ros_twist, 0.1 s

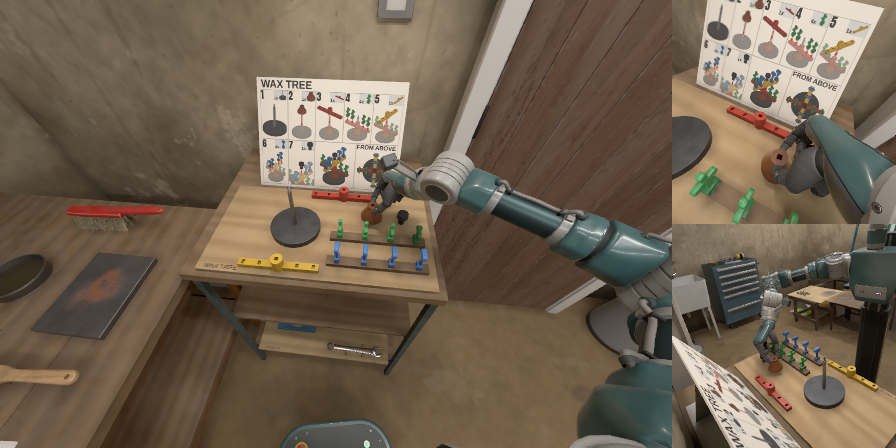R 580 -144 929, 4 43 -90, 100 -10 0, 11, tips 15 29 124, 16 66 125, 6 44 67, -10 40 60, -21 39 55. Camera 132 -11 1376, 66 -5 -75, -8 -100 0

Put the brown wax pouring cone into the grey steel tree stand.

twist: {linear: {x: -0.008, y: 0.139, z: 0.179}, angular: {x: 0.02, y: 0.01, z: -0.10}}
gripper: {position: 0.000}
thumb: {thumb_x: -0.001, thumb_y: 0.018, thumb_z: -0.006}
index: {index_x: 0.000, index_y: 0.000, index_z: 0.000}
middle: {middle_x: 0.000, middle_y: 0.000, middle_z: 0.000}
ring: {ring_x: 0.000, ring_y: 0.000, ring_z: 0.000}
little: {little_x: 0.000, little_y: 0.000, little_z: 0.000}
